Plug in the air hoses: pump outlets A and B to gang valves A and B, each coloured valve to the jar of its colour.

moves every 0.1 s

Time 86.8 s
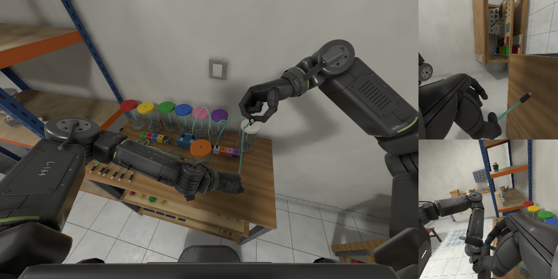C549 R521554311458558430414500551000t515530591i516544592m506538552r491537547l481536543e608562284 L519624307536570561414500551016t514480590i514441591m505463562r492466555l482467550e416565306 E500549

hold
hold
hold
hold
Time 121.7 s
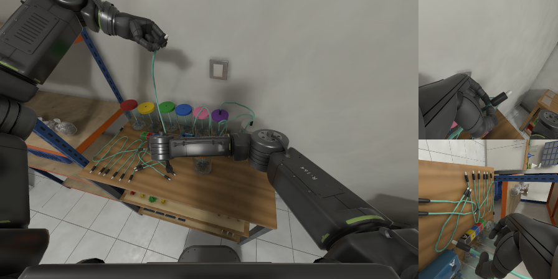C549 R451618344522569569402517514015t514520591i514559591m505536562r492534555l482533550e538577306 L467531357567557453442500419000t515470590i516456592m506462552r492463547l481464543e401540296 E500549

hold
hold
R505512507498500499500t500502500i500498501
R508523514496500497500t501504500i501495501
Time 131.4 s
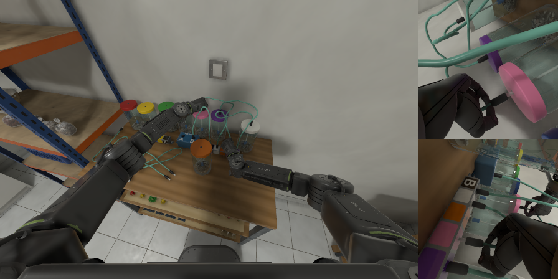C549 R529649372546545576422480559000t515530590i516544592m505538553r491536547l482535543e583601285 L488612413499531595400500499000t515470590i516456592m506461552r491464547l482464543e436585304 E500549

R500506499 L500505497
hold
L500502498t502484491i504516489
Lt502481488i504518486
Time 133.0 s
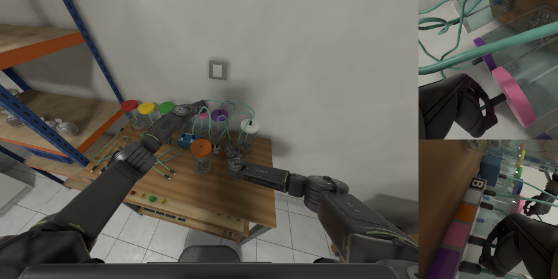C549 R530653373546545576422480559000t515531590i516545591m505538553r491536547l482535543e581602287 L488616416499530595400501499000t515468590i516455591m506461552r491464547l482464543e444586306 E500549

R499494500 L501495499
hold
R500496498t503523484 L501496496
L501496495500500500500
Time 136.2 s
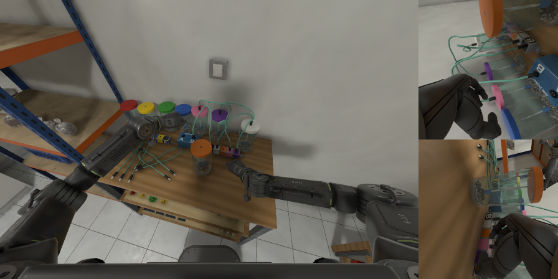C549 R532653335523580555414490551016t514520591i514559591m505537562r492534556l482533550e604592274 L459614377496556583400504492016t514480591i514441591m505463562r491467556l482467550e399596279 E500549

R515496454478492508500 L489513446476495496500
R512494454478492508500 L492515447476495496500
R510492455478492508500 L494516447476495496500
R507490454478493507500 L494516448476496496500
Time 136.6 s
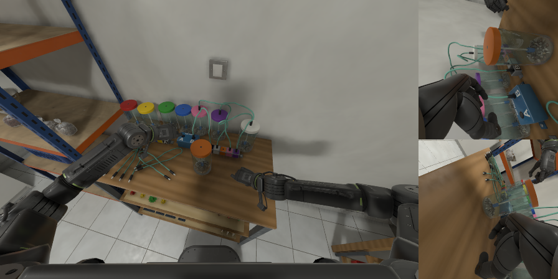C549 R535652319511593535411494545016t514520591i514559591m505537562r492534556l482533550e613581268 L456620358494576564401506485016t514480591i514441591m505463562r491467556l482467550e391595271 E500549

R505488453477493507500 L495517447476496495500
R503487452477493507500 L496518445476496495500
R503486453477494507500 L498520442477495496500
R504488457479495506500e509474496 L501521440477495496500
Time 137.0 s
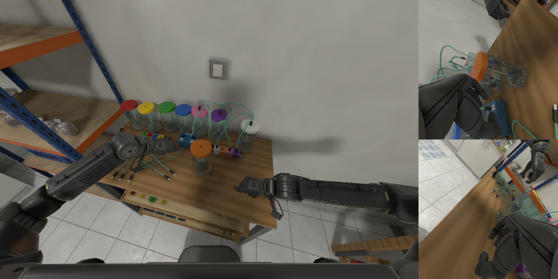C549 R536648302502599510408498539016t514520591i514559591m505537562r492534556l482533550e618572265 L455627339496591542403506478016t514480591i514441591m505463562r491467556l482467550e385592263 E500549

R505490464482496505500 L503523439478496496500
R505493474485497504500 L504524439479496496500
R504496482488498503500 L505524439479496496500
L506524438480496496500
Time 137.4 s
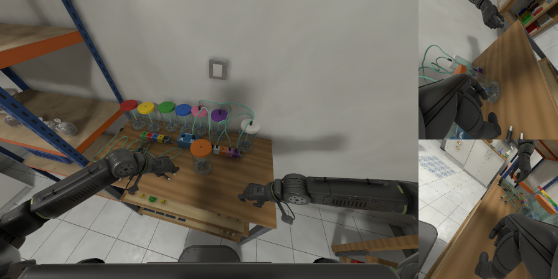C549 R537646293497600493407500536016t514520591i514559591m505537562r492534556l482533550e620566264 L456635318498598518404504472016t514480591i514441591m505463562r491467556l482467550e381590255 E500549

R501499495496499501500 L506524439480497496500
L505522444482497497500
L504519451484497497500
L503515461487498498500
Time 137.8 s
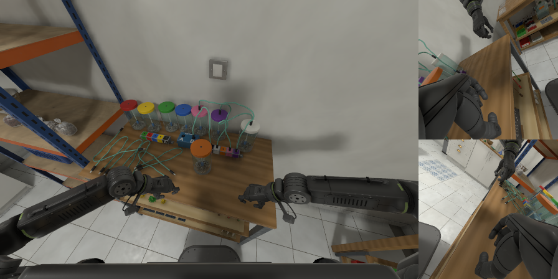C549 R537645292496600491406500535016t514520591i514559591m505537562r492534556l482533550e620565264 L458643299502600498405501467016t514480591i514441591m505463562r491467556l482467550e378588249 E500549

L503512470490498498500
L502507481493499499500
hold
hold
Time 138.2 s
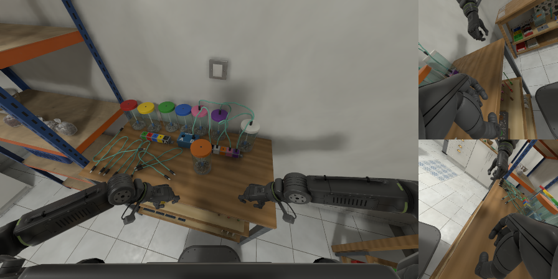C549 R537645292496600491406500535016t514520591i514559591m505537562r492534556l482533550e620565264 L458645292503599490406500466016t514480591i514441591m505463562r491467556l482467550e377588246 E500549

hold
L500500499
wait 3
L500501501
hold
hold
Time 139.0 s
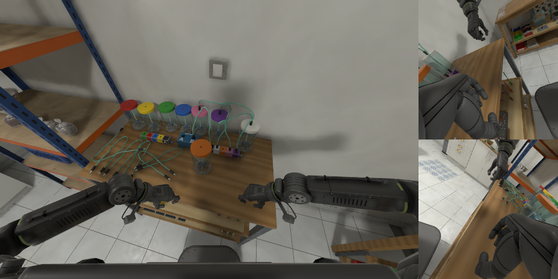C549 R537645292496600491406500535016t514520591i514559591m505537562r492534556l482533550e620565264 L458646293503599490406499466016t514480591i514441591m505463562r491467556l482467550e377588246 E500549

hold
hold
B500502500
B503508502
B506517505
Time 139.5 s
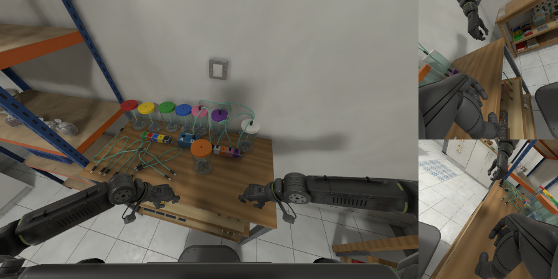C549 R537646293496600491406500535016t514520591i514559591m505537562r492534556l482533550e619565265 L458646293503599490406499466016t514480591i514441591m505463562r491467556l482467550e376588247 E500549

B510528508
B513538511
B515546513
R497499500 B517552515
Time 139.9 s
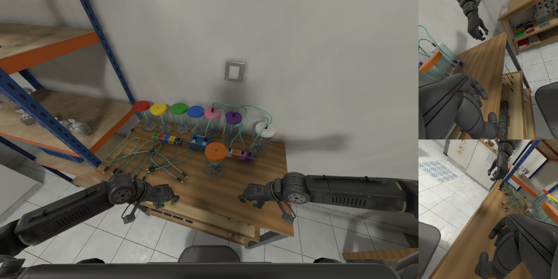C549 R537646293496600491406500535016t514520591i514559591m505537562r492534556l482533550e619565265 L457646293503599490406499466016t514480591i514441591m505463562r491467556l482467550e376588246 E500549

B519557517
B520561518
B520563518
B520562518
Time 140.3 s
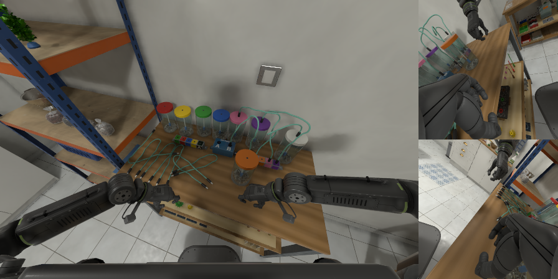C549 R537645292496600491406500535016t514520591i514559591m505537562r492534556l482533550e620565264 L458646293503599490406499466016t514480591i514441591m505463562r491467556l482467550e377588246 E500549

B520560517
B519556516
B517551515
L502499499 B514544513
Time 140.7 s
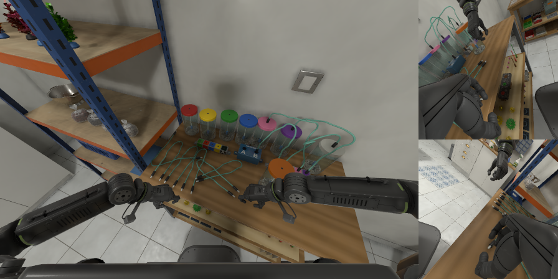C549 R538645292497600491406500535016t514520591i514559591m505537562r492534556l482533550e621565264 L459646293503599490406500466016t514480591i514441591m505463562r491467556l482467550e378588246 E500549

B511535510
B509526507
B506516504
hold
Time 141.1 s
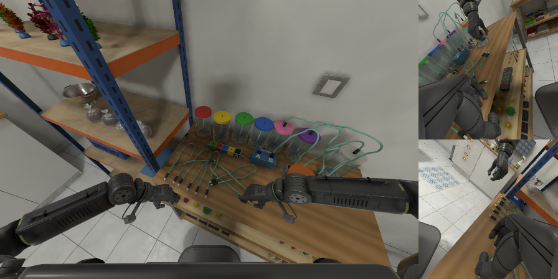C549 R538645292497600491406500535016t514520591i514559591m505537562r492534556l482533550e622565264 L459646293503599490406500466016t514480591i514441591m505463562r491467556l482467550e379588246 E500549

hold
hold
hold
hold
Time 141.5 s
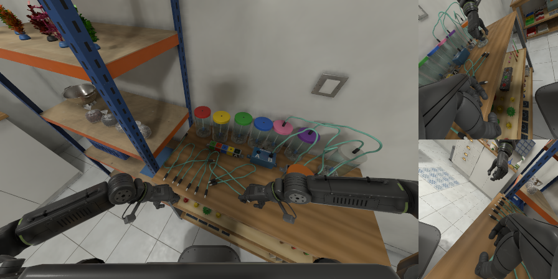C549 R537645293496600491406500535016t514520591i514559591m505537562r492534556l482533550e619565265 L458646293503599490406499466016t514480591i514441591m505463562r491467556l482467550e376588247 E500549

R496500501 L498499501
R489502506498500501500 L498495505503502501500
R480504512495500502500 L499488512507505502500
R467508521492500503500 L498478524512508503500
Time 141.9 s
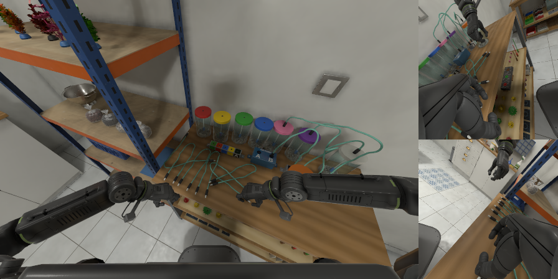C549 R535646294496599489406500535016t514520591i514559591m505537562r492534556l482533550e618566268 L458644295502600493405500468016t514480591i514441591m505463562r491467556l482467550e377588248 E500549

R457512528490500503500 L498468535516510504500
R450514532490500504500 L497461542519511505500
R447514532490501504500 L497458543520512505500
R447514532490501504500 L499457539520511505500
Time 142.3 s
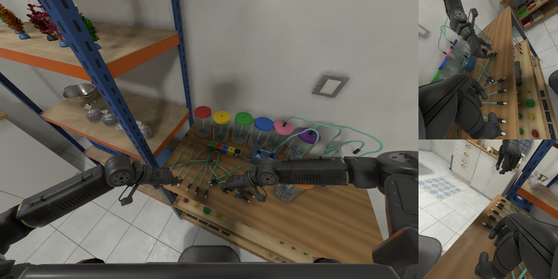C549 R519651304492597476406500535016t514520591i514559591m505537562r492534556l482533550e605571285 L457632309497599514402500481016t514480591i514441591m505463562r491467556l482467550e378587253 E500549

R447514532490500504500 L500458535520511505500
R447513532490500504500 L501460530520510505500
R447512532490499505500e445530522 L502462526521510505500
R451511529490500505500 L502465521521510505500
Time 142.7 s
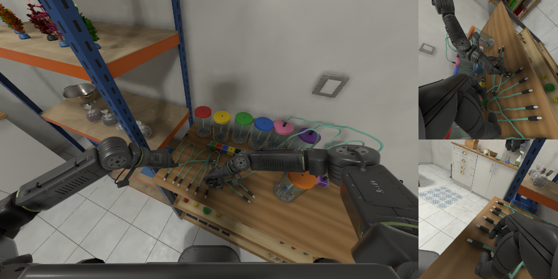C549 R501656315488592464406501534016t514520591i514559591m505537562r492534556l482533550e587581296 L457618321495593537400497493016t514480591i514441591m505463562r491467556l482467550e379585259 E500549

R458511525491500504500 L502468516521510505500
R468512518493500503500 L503472511521509505500
R478512512496500502500 L503475507520509505500
R488509505498500501500 L503480503519508505500
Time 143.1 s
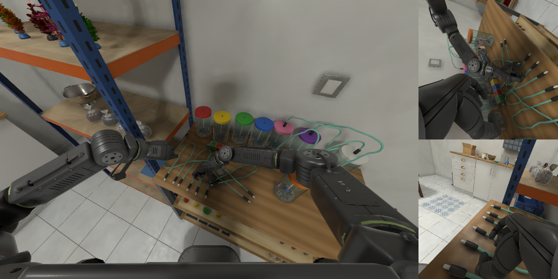C549 R488660322484588455406501534016t514520591i514559591m505537562r492534556l482533550e572589299 L458608326495580559400492503016t514480591i514441591m505463562r491467556l482467550e379583260 E500549

R496505502 L503485501517507504500
L502491499513506503500
L502495498510505502500
L502497498506503502500
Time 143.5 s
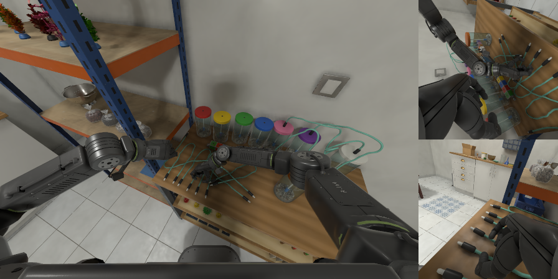C549 R487661323484587454406501534016t514520591i514559591m505537562r492534556l482533550e570590299 L459604328497569572401487509016t514480591i514441591m505463562r491467556l482467550e377581258 E500549

hold
hold
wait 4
R502499499
L502499499
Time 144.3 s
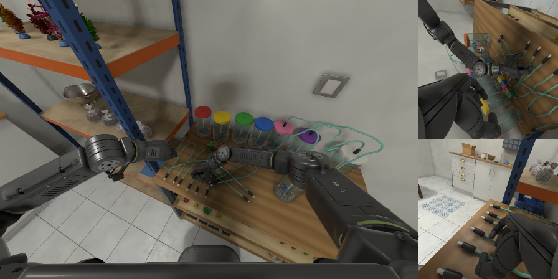C549 R487661323484587454406500534016t514520591i514559591m505537562r492534556l482533550e570590299 L459603327497567574402485510016t514480591i514441591m505463562r491467556l482467550e377581258 E500549

hold
hold
hold
R498510494502501500500t500503500i500498500
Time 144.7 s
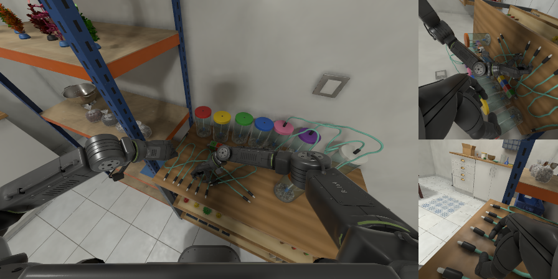C549 R487661323484588454406500534016t514520591i514559591m505537562r492534556l482533550e570590299 L459603327497567574402485510016t514480591i514441591m505463562r491467556l482467550e377581258 E500549

R496519490504502499500t500505500i500495500
R496523490
R498521494i500495500
R500513498i500495500
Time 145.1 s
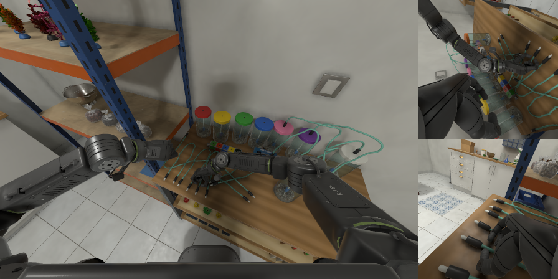C549 R486668321484589457406500535008t514524591i515553592m505537562r492534556l482533550e569594297 L459603327497567574402485510016t514480591i514441591m505463562r491467556l482467550e378581258 E500549

R501507499501500500500t500502500i500495500 L501500499
Rt501502500i501495500
Rt500503500i501495500
Rt500503500i501495500
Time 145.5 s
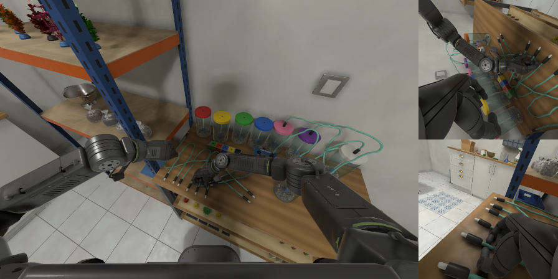C549 R486669321484589458406500535003t515527590i516547592m505537562r492534556l482533550e568595297 L459603328497567574402485510016t514480591i514441591m505463562r491467556l482467550e377581259 E500549

Rt499503500i500495500
Rt499503500i500495500
Rt499504500i500495499
Ri501495499
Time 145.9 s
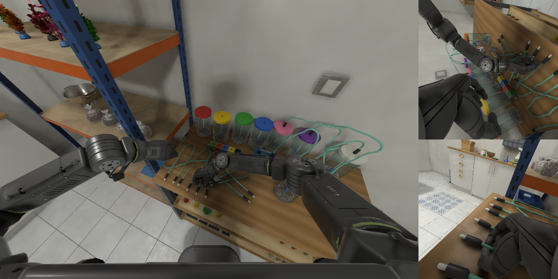C549 R486669321484589458406500535000t515528591i516544592m505537562r492534556l482533550e568595297 L459603328497567574402485510016t514480591i514441591m505463562r491467556l482467550e378581259 E500549

Rt499501499i500499499
Rt501512494i503489492m500500499r500500499l500500499
Rt503523485i505480482m500500497r500500497l501500498
Rt504529477i507475474
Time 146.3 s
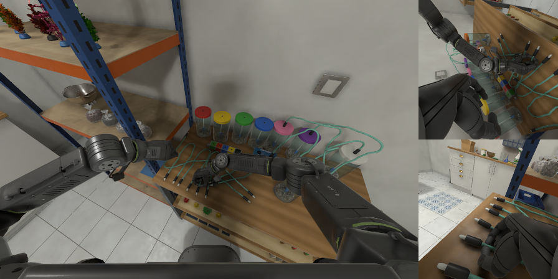C549 R486669321484589458406500535000t515529590i516543591m506537561r492534554l482533549e568595297 L459603328497567574402485510016t514480591i514441591m505463562r491467556l482467550e378581259 E500549

Rt504528478m500500497r500500497l501500498
Ri507475475m500500497l500500498
R501498499r500500498
R502485502m500500497r500500498l500500498e504488507
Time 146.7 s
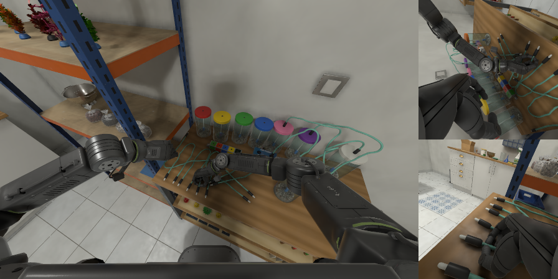C549 R486669321484589458406500535000t515530590i516544591m506537557r492533551l482533547e568595296 L459603328497567574402485510016t514480591i514441591m505463562r491467556l482467550e377581259 E500549

R503469506t504527478r500500498
R504452511t504525481i507476478m500500498r500500498l501501498
R505441514t503523483i506477480m500500498r500500498
R505435515499501500500t504526480i507475477m500500498r500501498l500501498e515462513
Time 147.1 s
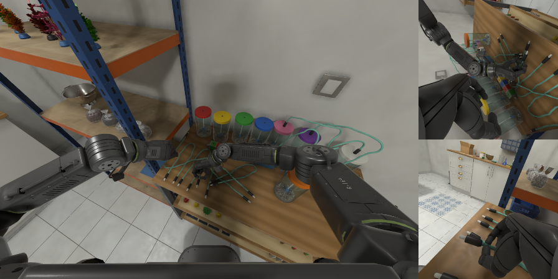C549 R487656325484590458406500535000t515530590i516544592m506537555r492533549l483534544e573586300 L459603327497567574402485510016t514480591i514441591m505463562r491467556l482467550e378581258 E500549

R506432516498501501500t504528477i507474474m500501498e514462511
R506432516498502502500e513464509
R506432516498502502500r500501499l500501499e512467506
R506432516497503502500t505527477e510468505
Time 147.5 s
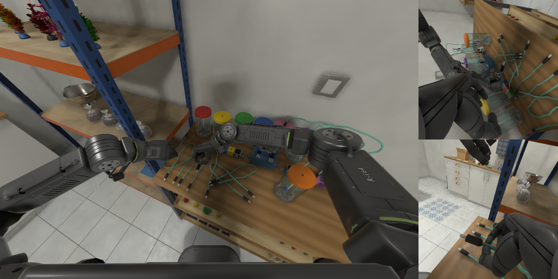C549 R488633331482589457407499538000t515531590i516545592m506538553r492534548l482535543e578573303 L459603327497567574402485510016t514480591i514441591m505463562r491467556l482467550e377581258 E500549

R506432515497503502500e508469504
R506432515496504503500r499501500e507471503
R505432515496504503500e505473502
R506432514496505504500e504473502
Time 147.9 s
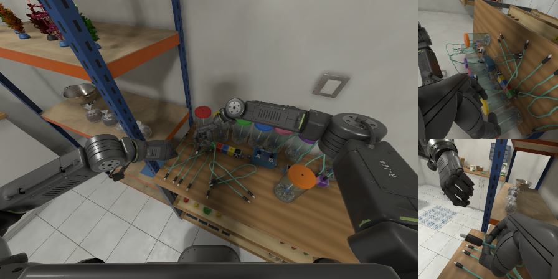C549 R490606337477586454409498542000t515531590i516545592m506538553r491535547l482535543e581562304 L459603327497567574402485510016t514480591i514441591m505463562r491467556l482467550e377581258 E500549

R505432513496505504500e503474501 L502499499
R505432511495506505500e503473501 L510500502498501500500
R505432509494506505500 L522501506496503500500
R505431507492507506500 L538501510494504500500
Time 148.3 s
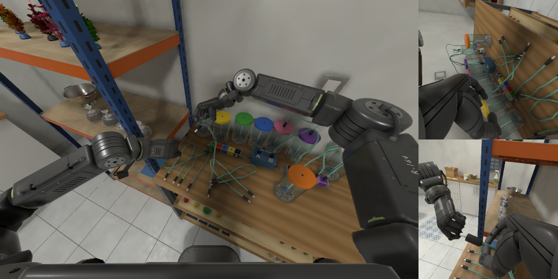C549 R491586341470582452412496548000t515531590i516545592m506538553r491536547l482535543e583553304 L462604328498569573402486511016t514480591i514441591m505463562r491467556l482467550e380584262 E500549

R505431504491507507500 L552501512493504500500
R504431500490506507500e502477497 L561500508
R503432497489505508500e499476498 L564499502499500500500e552523546
R501431494488502507500e494476500 L560498496504498500500e545514538
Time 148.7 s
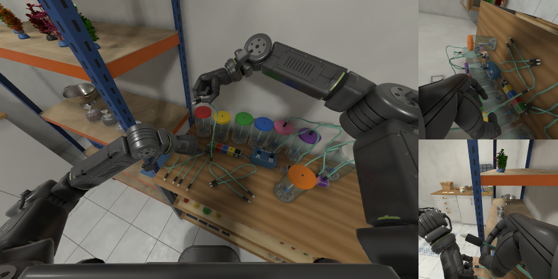C549 R492559341458572444417495556000t515531590i516545592m506538553r491536547l482535543e583544303 L483604331500573569402486515016t514480591i514441591m505463562r491467556l482467550e396594277 E500549

R500433493488500506500e488478502 L552498493507497500500e538507531
R500438495488497505500e482481504 L540500495507497499500e529501524
R500448497489495503500e479483505 L529501500506497499500e522501517
R499462496491495502500 L517502502
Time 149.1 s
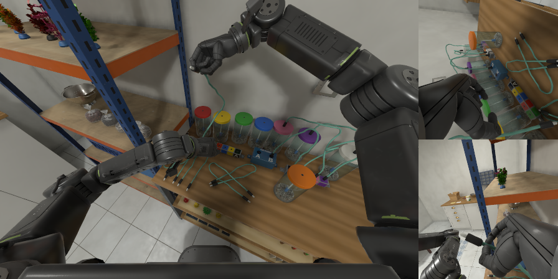C549 R492538340457561434415498553000t515531590i516545592m506538553r491536547l482535543e579537304 L496604331497567574402486510016t514480591i514441591m505463562r491467556l482467550e407595287 E500549

R499475493493495501500
R500486493
L501499498
R500498497
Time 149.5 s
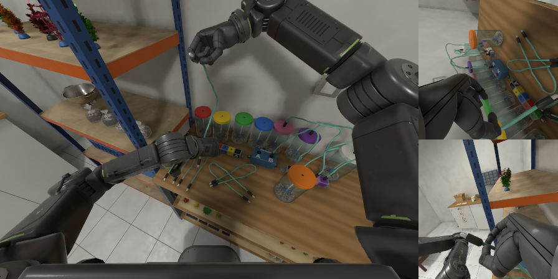C549 R492534338459558430414500550000t515531590i516545592m506538553r491536547l482535543e576535304 L498605331497567574401486509016t514480591i514441591m505463562r491467556l482467550e409596288 E500549

hold
hold
hold
hold
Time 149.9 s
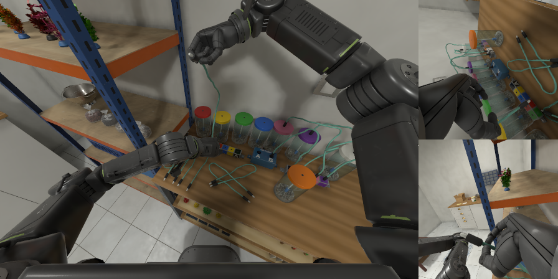C549 R492534338459558429414500550000t515531590i516545592m506538553r491536547l482535543e576535305 L498604331497567574401486509016t514480591i514441591m505463562r491467556l482467550e409596288 E500549

hold
R500500497 L499499499
R499500497
hold
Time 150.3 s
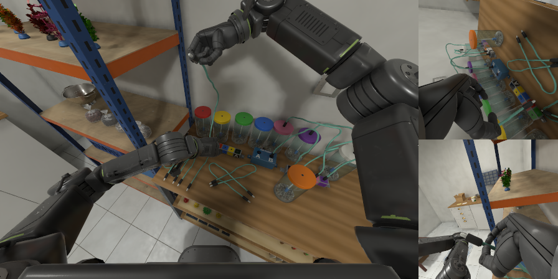C549 R492534338459558429414500550000t515531590i516545592m506538553r491536547l482535543e576535305 L498604331497567574401486509016t514480591i514441591m505463562r491467556l482467550e409596288 E500549

hold
hold
hold
hold
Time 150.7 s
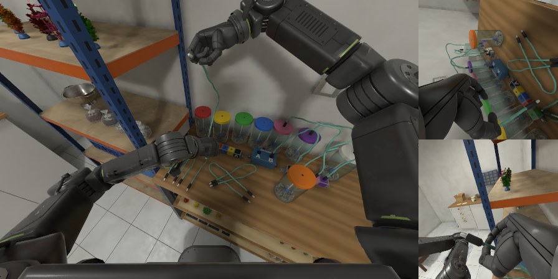C549 R491534338459558429414500550000t515531590i516545592m506538553r491536547l482535543e576535305 L498604331497567574401486509016t514480591i514441591m505463562r491467556l482467550e409596288 E500549

hold
hold
hold
hold
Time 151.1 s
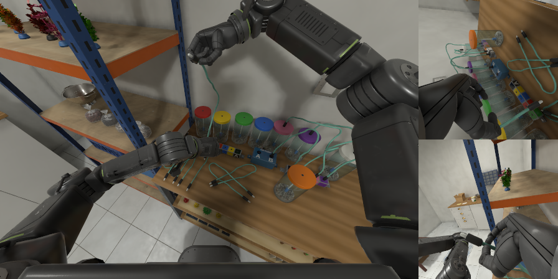C549 R491534338459558429414500550000t515531590i516545592m506538553r491536547l482535543e576535305 L498604331497567574401486509016t514480591i514441591m505463562r491467556l482467550e409596288 E500549

hold
hold
hold
hold
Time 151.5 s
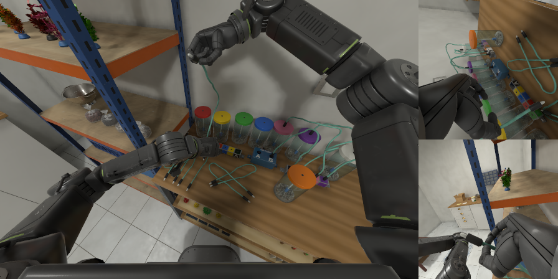C549 R491534338459558429414500550000t515531590i516545592m506538553r491536547l482535543e576535305 L498604331497567574401486509016t514480591i514441591m505463562r491467556l482467550e409596288 E500549

hold
hold
hold
hold
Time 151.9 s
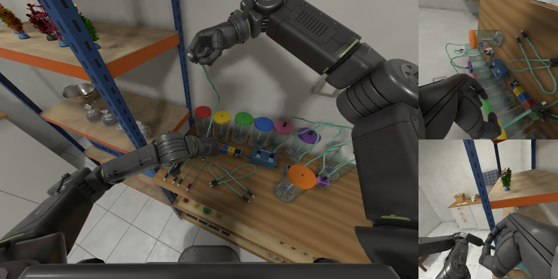C549 R491534338459558429414500550000t515531590i516545592m506538553r491536547l482535543e576535305 L498604331497567574401486509016t514480591i514441591m505463562r491467556l482467550e409596288 E500549

hold
hold
hold
hold
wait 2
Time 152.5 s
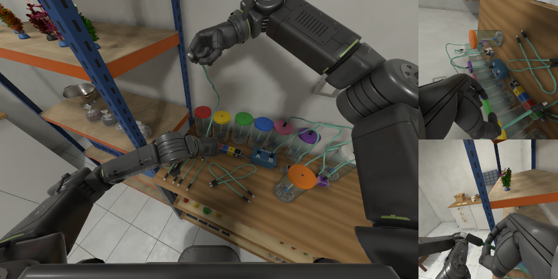C549 R491534338459558429414500550000t515531590i516545592m506538553r491536547l482535543e576535305 L498604331497567574401486509016t514480591i514441591m505463562r491467556l482467550e409596288 E500549

hold
L499506500500497501500
L498513502500494502500
L496522505499491504500
L496527507499488505500
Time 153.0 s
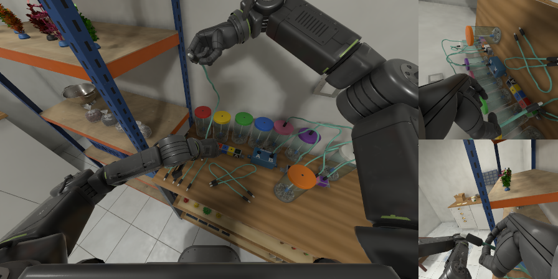C549 R491534338459558429414500550000t515531590i516545592m506538553r491536547l482535543e576535305 L497608332492567574401484504016t514480591i514441591m505463562r491467556l482467550e410597287 E500549

L495529509499488505500
L495527510499489504500
L495522511499491503500
L496516511500494502500
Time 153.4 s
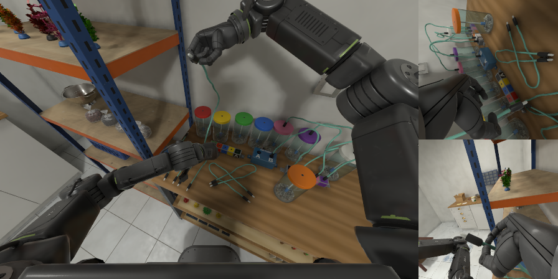C549 R491534338459558429414500550000t515531590i516545592m506538553r491536547l482535543e576535305 L495618336479567571403479491016t514480591i514441591m505463562r491467556l482467550e413601286 E500549

L497509507500496501500
hold
hold
hold
